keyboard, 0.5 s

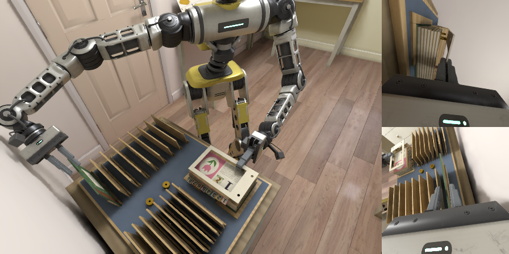R -393 481 332, 63 69 -35, -64 21 -74, 21. L 122 567 370, -66 -2 -76, 2 -100 1, 2. Base. Camera 642, -5 71 70, 100 7 0

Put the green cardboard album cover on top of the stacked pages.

R> d24 f26 s13 L> f6 i4 l1 x2
